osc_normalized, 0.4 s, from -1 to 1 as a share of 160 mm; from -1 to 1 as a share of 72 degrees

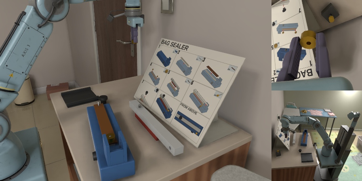R 620 92 250, 0 0 -100, 23 97 0, 23. Base. Camera 211 -688 398, 43 81 -40, 88 -48 -2

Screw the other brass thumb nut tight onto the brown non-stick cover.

[-0.377, -0.178, 0.402, 0.003, 0.002, 0.339, 1.00, 0.000, 0.000, 0.000]
